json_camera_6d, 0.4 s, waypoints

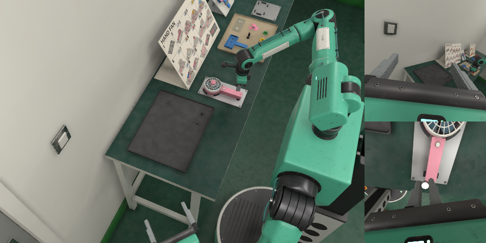R 283 -174 1800, -1 54 84, 8 -84 54, 15. L -49 281 1068, -41 -73 55, 90 -41 13, 110. Base. Camera 1526, 1 -54 -84
{"right": {"position": [0.283, -0.174, 1.800], "rotation": [-0.997, -0.076, 0.031, 0.080, -0.838, 0.539], "gripper": 0.015}, "left": {"position": [-0.049, 0.281, 1.068], "rotation": [-0.133, -0.547, -0.826, 0.903, -0.410, 0.126], "gripper": 0.110}, "base": [0.000, 0.000, 0.000]}

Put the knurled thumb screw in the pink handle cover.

{"right": {"position": [0.305, -0.162, 1.841], "rotation": [-0.995, -0.085, 0.048, 0.098, -0.836, 0.540], "gripper": 0.012}, "left": {"position": [-0.049, 0.281, 1.068], "rotation": [-0.132, -0.547, -0.827, 0.903, -0.410, 0.127], "gripper": 0.110}, "base": [0.000, 0.000, -0.001]}
